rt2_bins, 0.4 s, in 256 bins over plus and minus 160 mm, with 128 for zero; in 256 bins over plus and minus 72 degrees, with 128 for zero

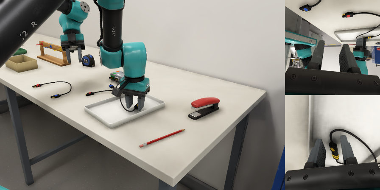R 630 -271 829, 9 0 -100, -5 100 0, 34. L 698 49 943, -49 -42 -77, 61 -79 5, 34. Camera -87 -621 1214, 84 38 -40, 42 -91 2

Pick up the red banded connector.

0 131 146 149 127 136 173 163 108 206 101 142 107 91 163
